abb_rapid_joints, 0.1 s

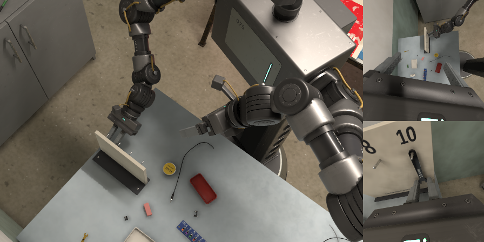R joints 32 36 -88 97 31 -38 -129, 549 -157 861, 82 27 -50, 31 -95 1, 20. L joints 133 40 -80 143 -66 17 -60, 382 118 1362, 38 -43 -82, -92 -10 -37, 110. Torso joints 874. Camera 691 441 2363, -25 -32 -91, -84 55 3
T_ROB_R: MoveAbsJ [32.1,35.9,-88.0,96.6,31.3,-38.3,-129.4], vmax, fine, tool0;
T_ROB_R: g_MoveTo 19.9;
T_ROB_L: MoveAbsJ [132.6,40.0,-79.6,142.6,-66.0,17.3,-60.4], vmax, fine, tool0;
T_ROB_L: g_MoveTo 110.0;
Set_torso [874.1];

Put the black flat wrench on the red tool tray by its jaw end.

T_ROB_R: MoveAbsJ [31.9,36.1,-88.1,97.1,31.7,-38.5,-129.7], vmax, fine, tool0;
T_ROB_R: g_MoveTo 0.3;
